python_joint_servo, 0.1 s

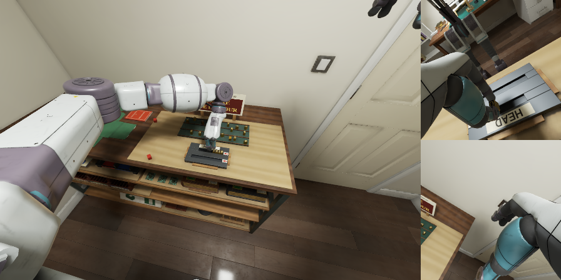R joints 113 56 -55 108 -102 105 -134, 630 -289 583, 0 0 -100, 100 0 0, 119, tips 21 -14 152, 30 130 154, 6 130 155. L joints 95 31 -95 85 113 -100 -123, 614 108 75, 0 0 -100, 100 4 0, 3, tips 21 -41 153, 24 -73 155, 9 -56 78. Torso joints 531. Base. Head 12 47. Camera 153 16 626, 66 14 -74, 20 -98 0
right.servo_j([1.979, 0.981, -0.956, 1.890, -1.775, 1.827, -2.346])
right.gripper.move(0.119)
right.move_thumb(0.021, -0.014, 0.152)
right.move_index(0.030, 0.130, 0.154)
right.move_middle(0.006, 0.130, 0.155)
left.servo_j([1.660, 0.537, -1.661, 1.483, 1.978, -1.741, -2.141])
left.gripper.move(0.003)
left.move_thumb(0.021, -0.041, 0.153)
left.move_index(0.024, -0.073, 0.155)
left.move_middle(0.009, -0.056, 0.078)
torso.move(0.531)
base.move(0.000, 0.000, 0.000)
head.move(0.203, 0.826)

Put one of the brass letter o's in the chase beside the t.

left.servo_j([1.654, 0.541, -1.658, 1.482, 1.979, -1.728, -2.123])
left.gripper.move(0.001)
left.move_thumb(0.022, -0.052, 0.150)
left.move_index(0.026, -0.062, 0.151)
